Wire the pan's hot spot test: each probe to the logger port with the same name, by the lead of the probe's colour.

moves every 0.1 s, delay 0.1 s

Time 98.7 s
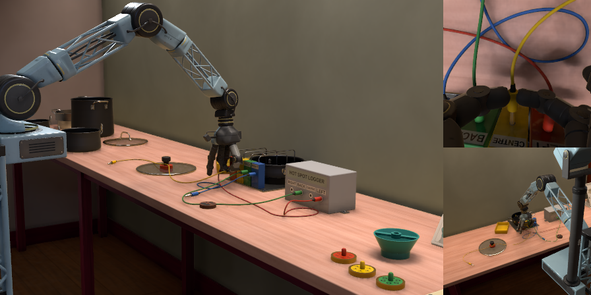C510 R507630851507599489447513584006t500479658i530595676m500508660r470602674e431488803

R505500503502493497500
R503501503502494496500
R502500503502496497500
Rt500509496i500501499m500487493r500507496
Rt500507497i500504498m500491495r500509494
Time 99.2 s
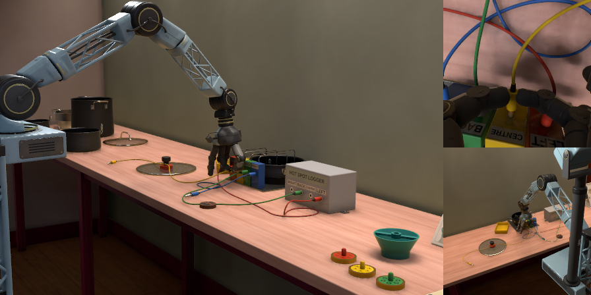C510 R508630852511599494439512579006t500479658i530595676m500508660r470602674e431487801

Rt500505498i500509495m500494497r500511493
Ri500511494r500506496
Rt500504498i500512493m500498497r500505496
Rt500502499i500517489m500505499r500511491
Rt500500499i500518487m500510499r500511492
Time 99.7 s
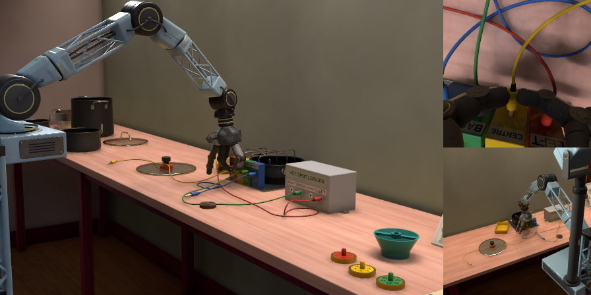C510 R508630852512599494439512579007t500478658i530608669m500509660r470608670e431487801

Rm500510500
Ri500507494m500511501
Rm500511502r500505496
Rm500512503r500505496
R497501503m500512503r500505496
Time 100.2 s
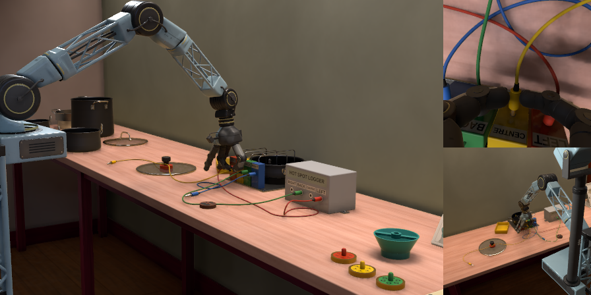C510 R509630852512599494439512578011t500479658i530624657m500513657r470619662e431487801

R493502499500500499500m500513504r500505496
R489503495501499498500m500513504
R489505494502498497500m500513505r500502498
R492506495502498497500r500502498
R495504497
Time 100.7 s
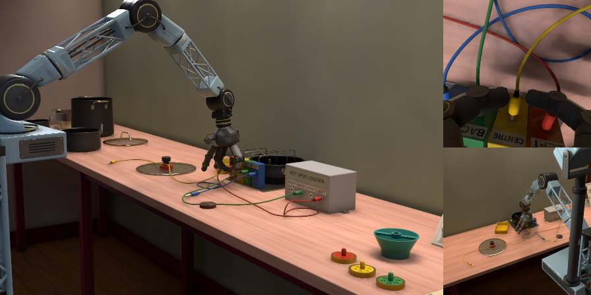C510 R506630850515599497438511578021t500479657i530625657m500523660r470622659e429483799

Rm500503502r500503497
Rm500501501
Rm500499501
Rm500498500
Rm500497500r500504496
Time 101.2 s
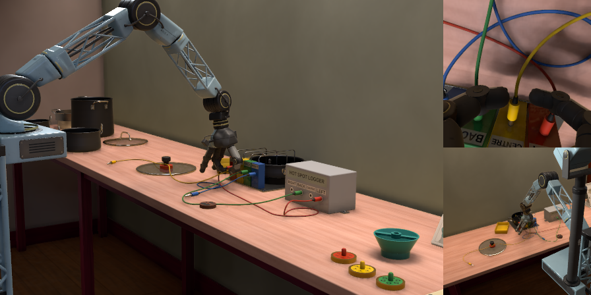C510 R505631849515599498438512577023t500478657i530625657m500524662r470622659e429482799

Rm500497500
Rm500497500
hold
Rm500497499r500503498
Rt500503500m500494499
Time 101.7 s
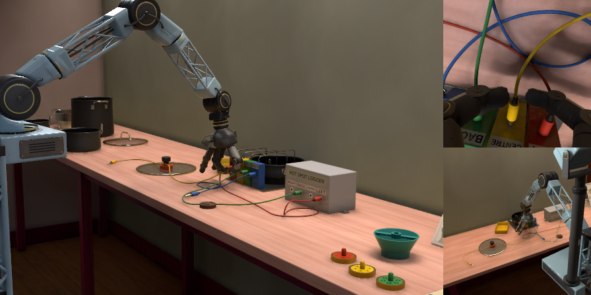C510 R505631849515599498438512577018t500478658i530625657m500520661r470623659e429482799

Rt500504500m500493499
Rt500504500m500494499
Rt500504500m500494499
Rt500503500m500494499
Rt500504500m500495500
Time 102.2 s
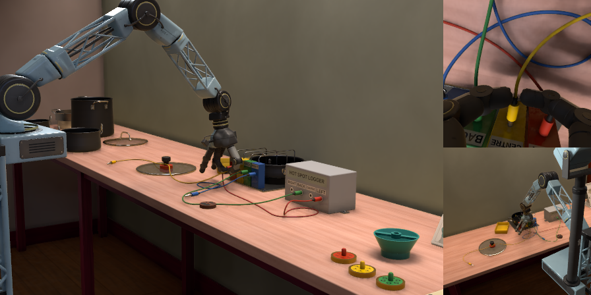C510 R505631849516599498438512577006t500483658i530625657m500512660r470625657e429482799

Rt500504500m500495500
Rt500500499m500499500
Rt500505497i500497503m500490495r500497503
Rt500511493i500493506m500481488r500493506
Rt500516490i500493506m500475483r500493506
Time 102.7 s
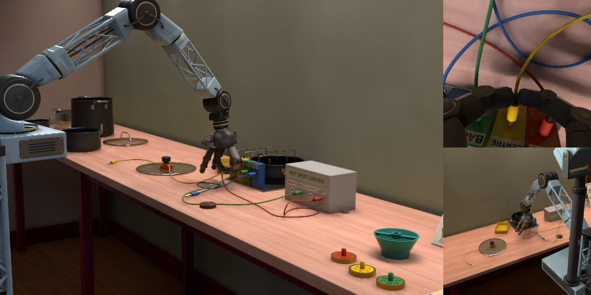C510 R505631849516599497438512577000t500485658i530622659m500509660r470622659e429482799

R501500500i500492506r500492506
R505500503i500492506r500492506
R509500506t500515491i500492506r500492506
R512500508i500492505r500492505
R514499509i500492505r500492505
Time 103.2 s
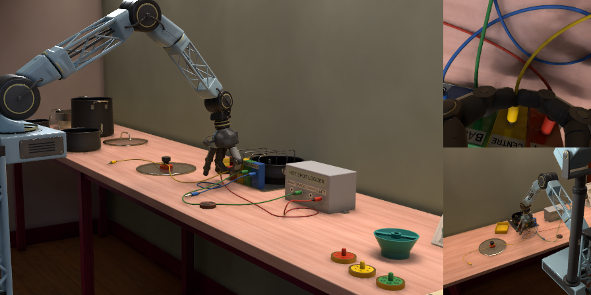C510 R508631851516599497438512577000t500486657i530610668m500508659r470610668e430484800

R515500509i500492505r500492505
R515500509i500492505r500492505
R515500509
hold
R514500509
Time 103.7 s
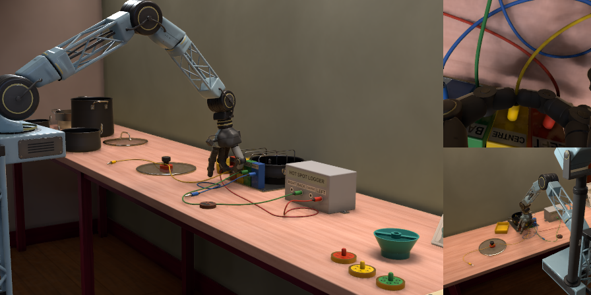C510 R509631851515599498437511577000t500487657i530600675m500509659r470600675e431486799

hold
hold
R511500507t500509494i500505497m500483488r500505497
R508500505t500499499i500513492m500498496r500514492
R504500503t500491501i500523484m500511500r500523484
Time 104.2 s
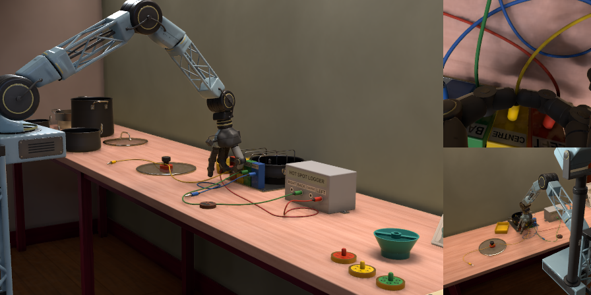C510 R509631851516599498437511577000t500486656i530604672m500509659r470605672e431485799

R501499501t500489501m500513501
R495492498t500488502m500514502
R487483494t500489503i500505495m500514503
R478471496499504500500t500495502m500511503r500504496
R472463500499508501500t500500501m500503501
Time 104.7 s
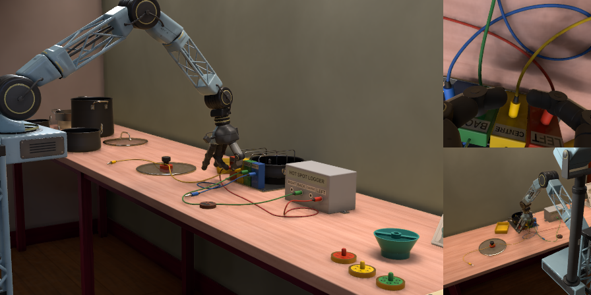C510 R504624849516599497439512578027t500474658i530623658m500525660r470621660e426478798

R463468509500514502500t500502500m500498500r500504496
R455477514500519502500m500496499
R450483519500521502500
R449485521501522502500
R450488522501523502500m500499500
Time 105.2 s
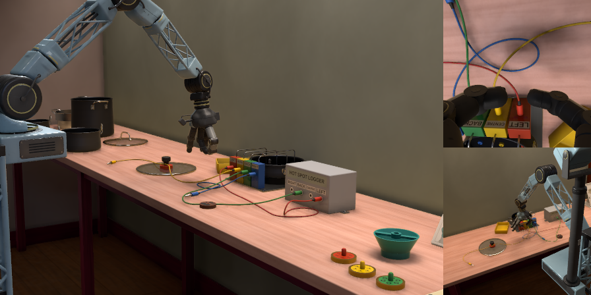C510 R481612857512599494468510594023t500476658i530624657m500522660r470621660e409465804

R450491523500524502500e465490522
R450494528501525502500
R453495531501526501500
R455497531501526502500
R456499533502526502500
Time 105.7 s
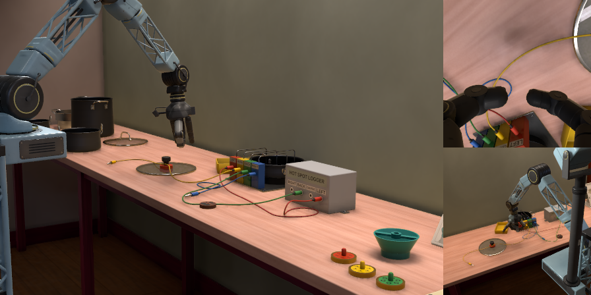C510 R455608871507599492514507599022t500476658i530624657m500522660r470621660e392461815

R456500535502527501500
R457500535502527501500
R456500535502527501500
R457500535502527500500
R456500535502526500500
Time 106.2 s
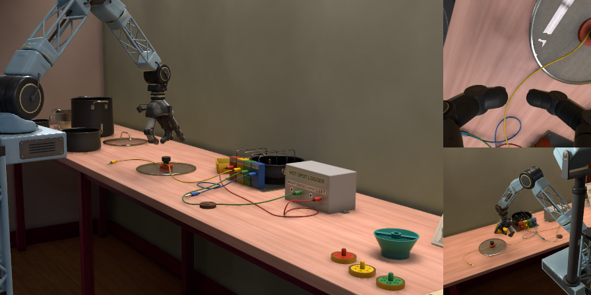C510 R432608890502600493560505580022t500476658i530624657m500522660r470621660e377463826

R456500535502526500500
R457500534502527500500
R456500534502527500500
R455500535502527500500
R456500536502527499500e463509517
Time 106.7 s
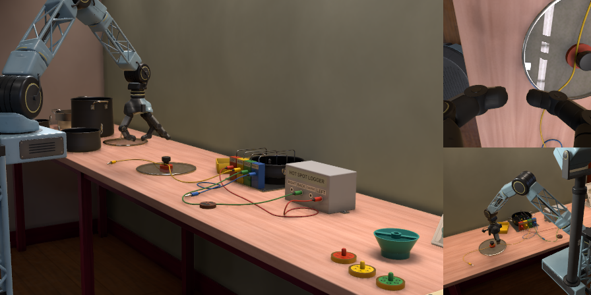C510 R408608909500600495591502541022t500476658i530624657m500522660r470621660e361466835

R457502535502527499500e463512518
R458505537502527499500
R463511538502527498500
R465517540502526498500
R469523541501525499500
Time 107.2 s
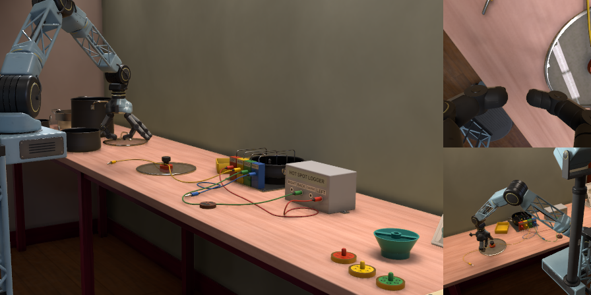C510 R387613929501600498600499492022t500476658i530624657m500522660r470621660e343477846

R474526541501525499500
R477528539501523499500
R479527536502521498500
R484522528502517498500
R488515520501512499500
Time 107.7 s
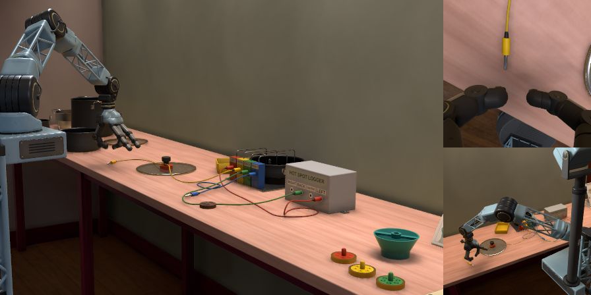C510 R374626948503600498588496453022t500476658i530624657m500522660r470621660e333498858

R494507511501507500500
hold
hold
hold
hold
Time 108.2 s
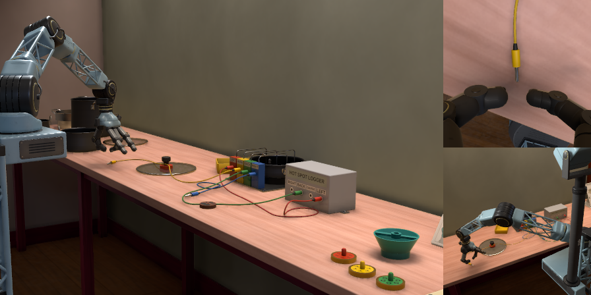C510 R373628951503600498585496448022t500476658i530624657m500522660r470621660e332501859

hold
hold
R501499500
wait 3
R503506504500498500500
R506512509500496500500
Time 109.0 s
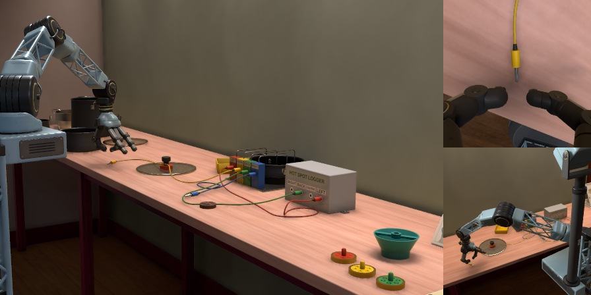C510 R373628951503600498585497448022t500476658i530624657m500522660r470621660e333502860

R510521515500495500500
R512525518500494500500
R510525516500494500500
R507522510501496500500
R503516505501498500500
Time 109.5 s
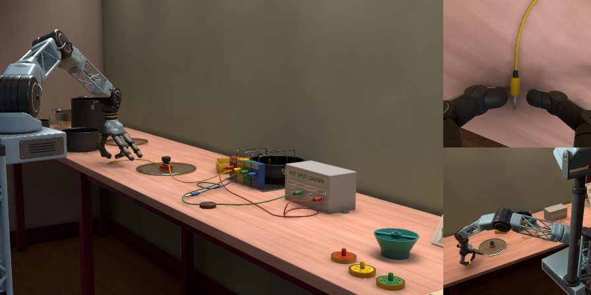C510 R378640959503600498590496457022t500476658i530624657m500522660r470621660e340517865

R502511502
R501506500
hold
hold
R500502499t500502501m500496500r500504497
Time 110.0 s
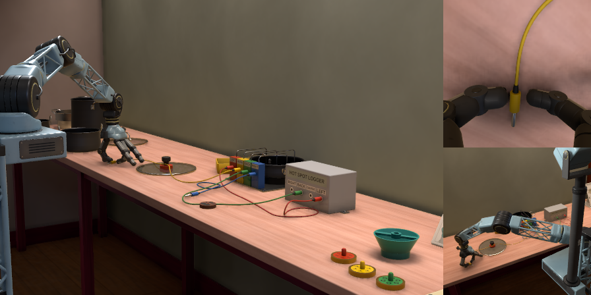C510 R378643960503600499591497458022t500477657i530624657m500522660r470621660e340519865

Rt500504501m500495500
Rm500495500
Rt500503500m500495500
Rt500503500m500495500
Rt500503500m500495500
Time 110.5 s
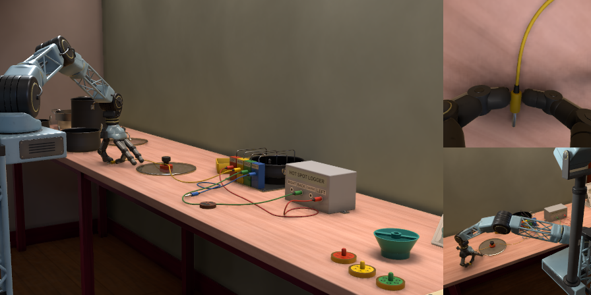C510 R378643960503600499591497458011t500481657i530624657m500515660r470625657e340519865

Rt500498501m500499500
R501502499t500501499i500498502m500495497r500497502
Rt500505497i500495504m500490494r500493506
Rt500508496i500493506m500486492r500493506
R501498499i500492506r500492506
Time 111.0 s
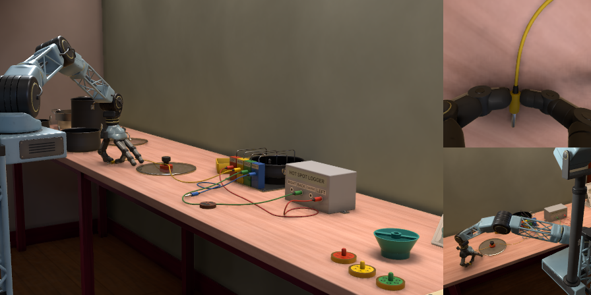C510 R378644960503600499591497458007t500481656i530620660m500512659r470619662e340519865

R501491498t500509497i500492506m500487493r500492506
R502483494500496500500i500492506r500492506
R504475487500491500500i500492505m500486493r500492505
R508473475500484501500i500492505r500492505
R512474462500476501500i500492505r500492505e504449481
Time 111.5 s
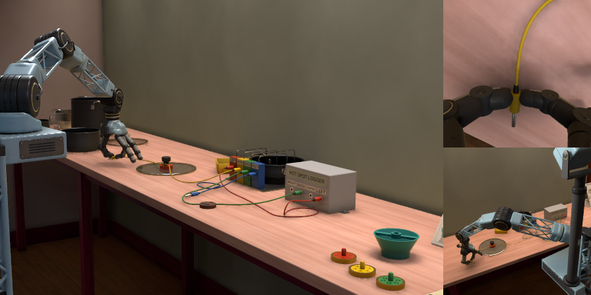C510 R380635954503600499595497470006t500482657i530608669m500512660r470607670e341507862

R516478452500471501500i500492505r500492505
R515480450499469501500i500492504r500493504
R517482450499469501500i500491504r500496502
R519484450499471501500
R523486450499474501500
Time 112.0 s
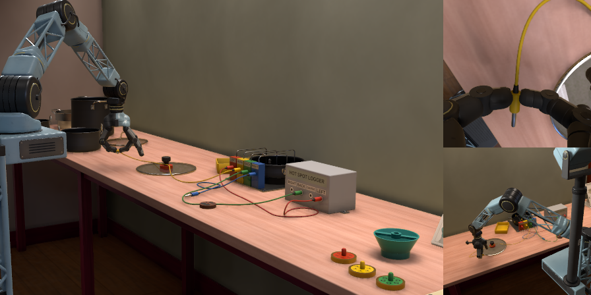C510 R389625929501600501597499524006t500482657i530596675m500512660r470598675e349481848

R527489452498478501500r500498500
R531492454498483501500
R534494456499486500500r500497501
R536495456499488500500
R536495456499489500500
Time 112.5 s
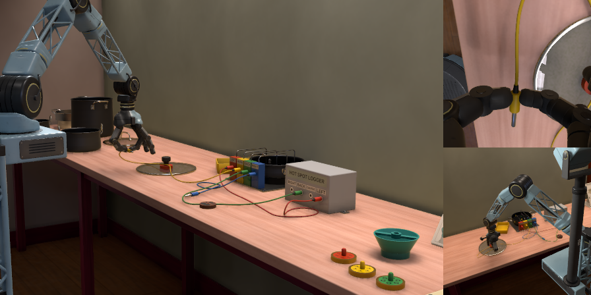C510 R405620904500600500584499554006t500482657i530595676m500512660r470595676e364467835

R537496458499490500500
R537496457499490500500
R536496457500490500500
R537496457500489500500
R537496458499489500500
